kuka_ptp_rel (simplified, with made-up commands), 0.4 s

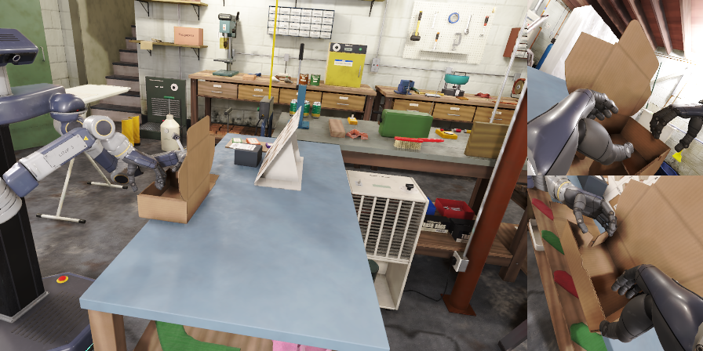R joints 19 89 -66 86 75 -77 18, 518 33 100, 2 2 -100, 67 74 3, 54, tips 15 13 124, 21 81 125, 4 82 125, -13 83 122, -27 85 109. L joints 58 40 -42 77 118 -68 -8, 546 223 93, 2 -99 -14, -92 3 -39, 57, tips 21 -14 125, 21 -86 126, 4 -86 125, -11 -88 122, -22 -91 108. Torso joints 395. Base. Camera 1120 -826 575, -23 90 -38, 96 27 7

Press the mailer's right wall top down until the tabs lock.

R: PTP_REL {A1 0.34, A2 -1.22, A3 4.47, A4 -10.40, A5 11.34, A6 -2.16, A7 -27.06}
R: GRIP(54.5)
L: PTP_REL {A1 0.02, A2 0.10, A3 0.01, A4 0.12, A5 0.00, A6 0.05, A7 0.20}
L: GRIP(62.3)
SET_torso({t1 -1.2})
